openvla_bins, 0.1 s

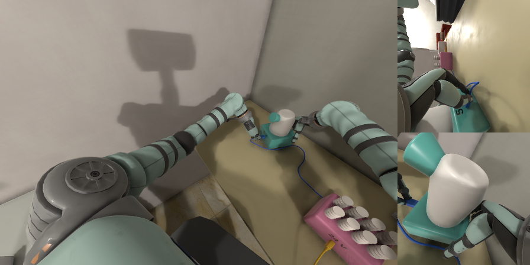R 410 4 595, -15 73 67, 19 -65 74, 62, tips 13 -9 104, 8 95 101, 6 37 62. L 278 24 626, 66 41 63, -17 -73 66, 0, tips 14 -30 104, 15 -42 105, 6 -38 53. Base. Head 35 42. Camera 1349, -8 -66 -75

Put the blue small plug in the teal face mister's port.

128 128 128 128 128 128 149 128 128 128 128 128 128 128 128 128 128 128 128 128 128 128 0 128 128 128 128 128 128 128 128 128 128 128 128 128 128
